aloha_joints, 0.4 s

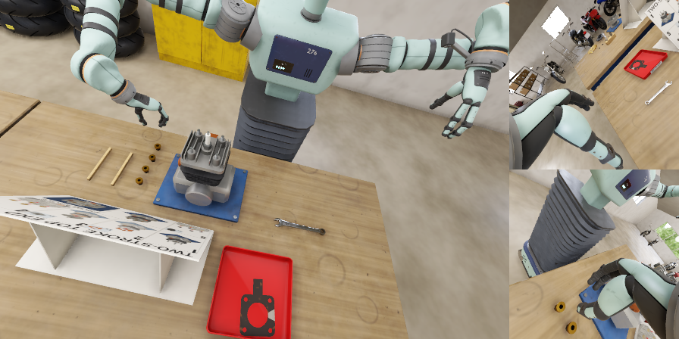R joints 83 99 -95 100 -65 87 46, 378 -396 128, -1 -1 -100, -33 95 0, 32, tips 13 17 105, 20 61 105, 6 61 105. L joints 135 112 -88 127 -111 100 -167, 391 328 397, 0 0 -100, -100 0 0, 81, tips 13 10 103, 18 -89 104, 3 -90 105. Torso joints 212. Base. Camera 871 -115 665, -60 8 -79, -14 97 20
[2.357, 1.957, -1.541, 2.217, -1.937, 1.741, -2.909, 1.00, 0.013, 0.010, 0.103, 0.018, -0.089, 0.104, 0.003, -0.090, 0.105, 1.453, 1.736, -1.659, 1.739, -1.136, 1.518, 0.801, 0.40, 0.013, 0.017, 0.105, 0.020, 0.061, 0.105, 0.006, 0.061, 0.105, 0.212, 0.000, 0.000, 0.000]

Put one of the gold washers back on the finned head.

[2.356, 1.954, -1.542, 2.215, -1.938, 1.740, -2.909, 1.00, 0.013, 0.010, 0.103, 0.018, -0.089, 0.104, 0.003, -0.090, 0.105, 1.259, 1.705, -1.694, 1.749, -0.889, 1.066, 1.007, 0.40, 0.013, 0.017, 0.105, 0.020, 0.061, 0.105, 0.006, 0.061, 0.105, 0.212, 0.000, 0.000, 0.000]
